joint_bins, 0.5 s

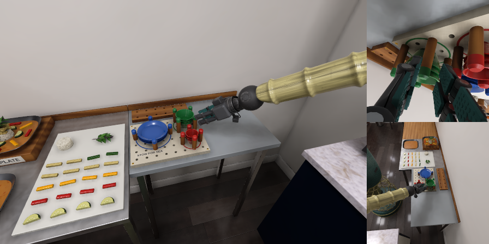R joints 138 43 28 120 -38 -6 146, 731 -133 92, 43 62 -65, -83 56 -1, 29. Torso joints 570. Base. Head -4 39. Camera 136 -7 551, 77 -5 -63, -7 -100 0

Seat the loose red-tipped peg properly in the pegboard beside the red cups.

132 136 145 126 114 77 102 0 127 128 128 128 128 128
